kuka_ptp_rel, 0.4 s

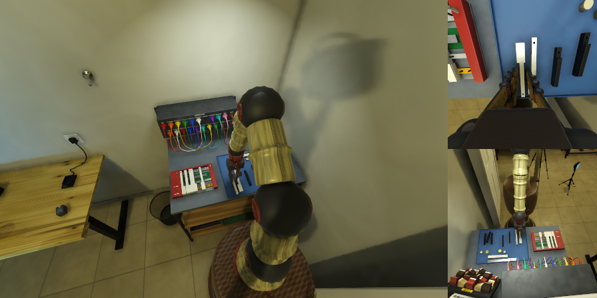R joints 25 14 41 102 0 21 -6, 447 -196 67, 0 0 -100, -33 -95 0, 20. Torso joints 276. Base. Camera 41 146 963, 54 -36 -76, -55 -84 0

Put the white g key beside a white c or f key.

PTP_REL {A1 -0.19, A2 1.79, A3 0.87, A4 -0.98, A5 -0.01, A6 -1.67, A7 0.21}
